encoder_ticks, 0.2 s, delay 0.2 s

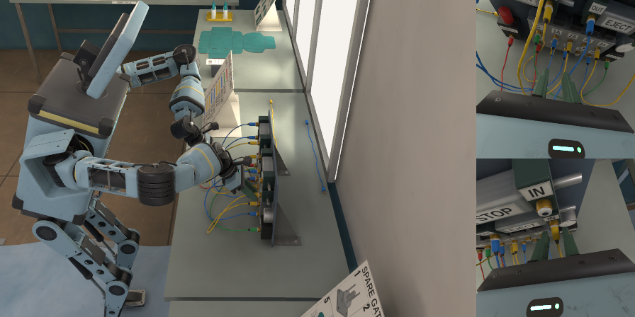R joints 126 31 -115 103 55 -61 87, 617 -145 199, 64 -1 -77, -1 -100 0, 26. L joints 128 16 -115 116 53 -75 111, 507 37 189, 65 0 -76, 0 -100 -1, 26. Torso joints 444. Base. Camera 536 -1289 1218, 2 80 -61, 100 -1 1
3477,2402,742,3215,2672,1351,3035,26,3502,2229,737,3369,2654,1195,3307,26,444,0,0,2048

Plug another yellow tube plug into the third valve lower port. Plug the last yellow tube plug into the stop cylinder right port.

3514,2414,737,3258,2690,1332,3051,26,3526,2216,764,3350,2711,1150,3327,26,443,0,0,2048
